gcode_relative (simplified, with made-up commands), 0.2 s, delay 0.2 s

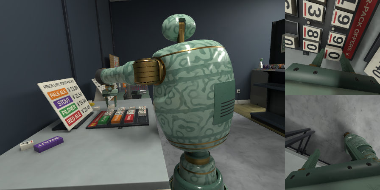R 397 -389 999, 0 0 -100, -99 -11 0, 85. L 637 143 913, 0 -1 -100, 62 78 0, 49. Base. Camera -443 661 1188, 78 -59 -18, -61 -79 -7

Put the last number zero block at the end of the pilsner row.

T2 G91 G1 X-0.5 Y0.1 Z-8.3 A0.0 B0.0 C0.0 S34.8
